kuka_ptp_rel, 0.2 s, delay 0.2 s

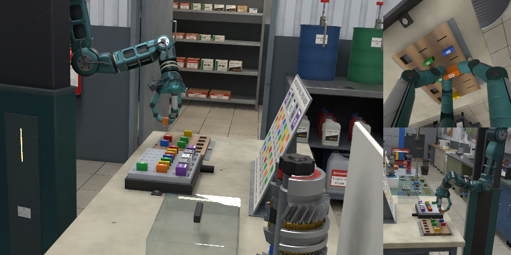R joints 63 3 107 -38 -96 -113, 170 -322 111, 1 0 -100, 75 66 1, 17, tips 0 -11 152, 24 14 151, -9 5 152. Torso joints 812. Base. Camera -1278 -896 480, 92 31 -25, 33 -94 5

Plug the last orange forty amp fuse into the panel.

PTP_REL {A1 8.69, A2 -0.22, A3 0.06, A4 3.13, A5 4.77, A6 -6.65}
GRIP(2.1)
SET_thumb({thumb_x -1.0, thumb_y 0.3, thumb_z -0.2})
